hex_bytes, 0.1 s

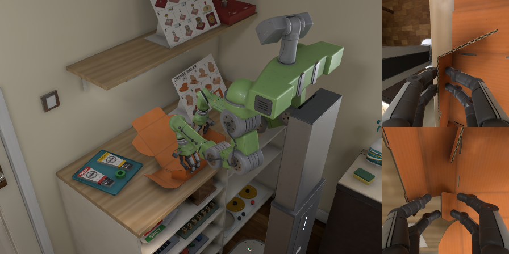R 39 1283 1728, -12 99 10, -65 0 -76, 49, tips 18 -34 147, 18 31 147, -18 17 145, -18 -18 144. L 5 1307 1463, 27 94 -22, -71 35 61, 0, tips 18 5 145, 18 -8 146, -18 -8 146, -18 6 145. Base. Camera 1357, 0 58 81, 100 0 0

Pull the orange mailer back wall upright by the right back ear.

80080080080080080092A80D7EF8008008008008007B77D58008517D1800800800800800800FF0800800800800800800800800800800800800800800800
